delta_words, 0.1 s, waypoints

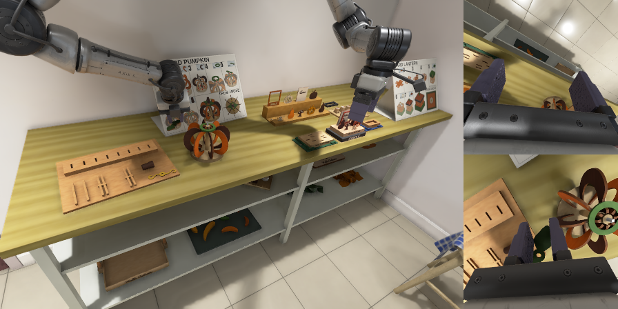R -163 394 744, -5 91 42, 96 -7 26, 26. L 386 275 622, 0 100 -6, -65 -4 -76, 94. Base. Camera 555, 4 59 81, 100 -7 0

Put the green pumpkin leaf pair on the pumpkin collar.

R right 101 up 16 away 49 tipaway 6 cw 18 tipleft 4 close 2 L right 0 B500500500
